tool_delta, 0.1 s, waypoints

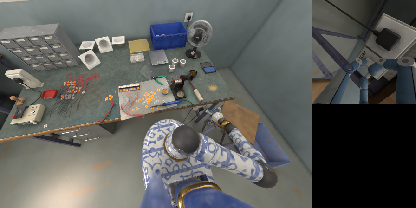R 478 843 409, -18 50 85, -11 -87 49, 9, tips 0 0 146, 16 9 109, -17 9 108. Base. Camera 1481, 0 87 49, 100 0 0

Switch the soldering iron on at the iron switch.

R501506511501500501501i500500500m500500501 B500500500
